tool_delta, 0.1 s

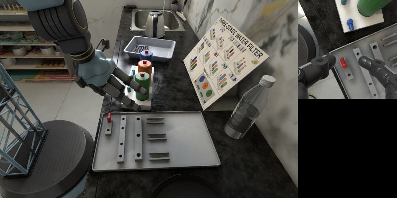R -125 377 420, 19 95 25, 92 -8 -39, 39, tips 0 -32 176, 30 122 159, 0 30 178, -30 123 159. Base. Camera 516, 2 69 72, 100 -3 0

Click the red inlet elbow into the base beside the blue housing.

R495498506495502515501t500500500i500503497m500500500r500502498 B500500500
